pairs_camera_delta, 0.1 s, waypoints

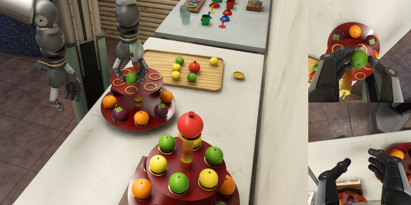R -296 -3 957, 0 77 64, 37 -59 72, 44, tips 0 -31 145, 23 29 146, 0 30 146, -23 29 146. L -81 -89 1003, 0 78 63, -98 12 -15, 38, tips 0 27 145, 23 -22 146, 0 -29 147, -23 -20 145. Base. Camera 1585, 0 -78 -63

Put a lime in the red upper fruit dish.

R: position x=-1 y=+1 z=+0 rotation rx=-0.2 ry=-0.1 rz=+0.1 grip=+1 thumb thumb_x=+0 thumb_y=+0 thumb_z=+0 index index_x=+0 index_y=+0 index_z=+0 middle middle_x=+0 middle_y=+0 middle_z=+0 ring ring_x=+0 ring_y=+0 ring_z=+0 | L: position x=-1 y=+0 z=+0 grip=-14 thumb thumb_x=+0 thumb_y=-6 thumb_z=-1 index index_x=+0 index_y=+0 index_z=-1 middle middle_x=+0 middle_y=+8 middle_z=-2 ring ring_x=+0 ring_y=+0 ring_z=+0 | base forward=+0 left=+0 turn_left=+0.0
